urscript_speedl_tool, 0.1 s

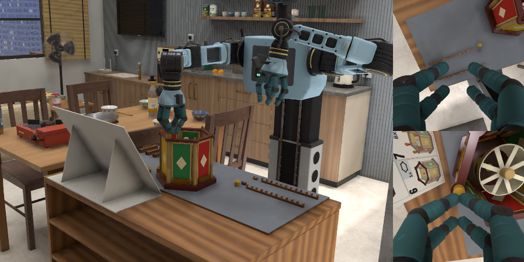R -76 366 1414, 0 100 1, 80 0 60, 0, tips 18 -6 131, 19 8 131, -19 6 131, -19 -8 131. L 236 258 1385, -16 98 -8, -45 0 89, 24, tips 19 20 131, 19 -20 131, -19 -20 131, -19 20 131. Base. Camera 590, 0 25 97, 100 -2 0

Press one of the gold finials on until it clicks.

speedl(in_tool([0.059, -0.029, -0.055, 0.09, 0.00, 0.17]), a=5) # right
rq_move(237) # right
set_thumb([0.000, -0.048, 0.003]) # right
set_index([0.000, 0.044, 0.003]) # right
set_middle([0.000, 0.053, 0.002]) # right
set_ring([0.000, -0.045, 0.003]) # right
speedl(in_tool([0.000, 0.000, 0.000, 0.00, 0.00, 0.00]), a=5) # left
rq_move(201) # left
set_thumb([0.000, 0.000, 0.000]) # left
set_index([0.000, 0.000, 0.000]) # left
set_middle([0.000, 0.000, 0.000]) # left
set_ring([0.000, 0.000, 0.000]) # left
set_base([0.000, 0.000, 0.00])
